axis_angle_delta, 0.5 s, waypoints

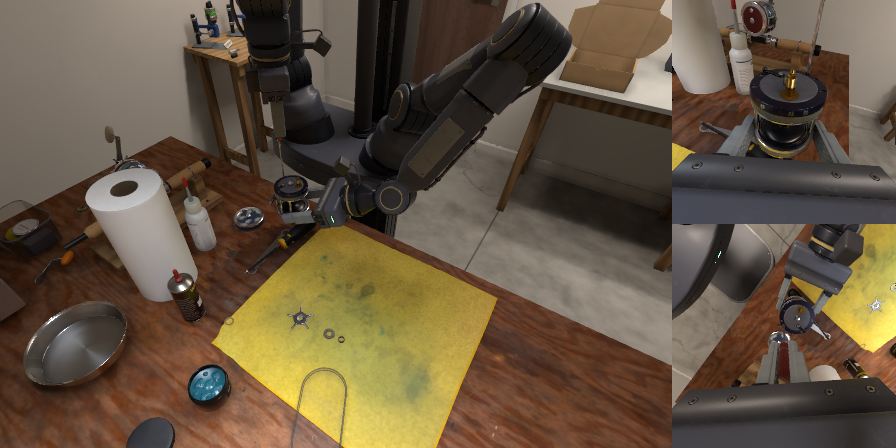R 401 69 244, 0 0 -100, 70 71 1, 11. L 412 99 72, 30 -89 -34, -95 -32 -1, 69. Base. Camera 863 514 594, -60 -41 -69, -56 83 0

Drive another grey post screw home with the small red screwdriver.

right position: 0.3 0.1 -0.2; rotation: 0.01 0.01 -1.00 68.9; gripper: 0.0
left position: 0.0 0.0 0.2; rotation: -0.99 0.05 0.16 0.5; gripper: 5.9
base: 0.0 0.0 0.0
